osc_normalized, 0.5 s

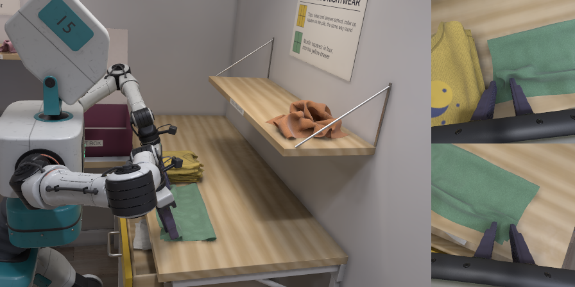R 387 -151 819, 33 9 -94, 26 -97 0, 28. L 417 138 818, 34 -4 -94, -13 -99 0, 30. Base. Camera 185 -1171 1504, 27 89 -36, 96 -25 9

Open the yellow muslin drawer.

[0.003, -0.023, 0.021, 0.000, 0.000, 0.000, 0.56, 0.005, 0.022, 0.024, 0.000, 0.000, 0.000, 0.53, 0.000, 0.000, 0.000]
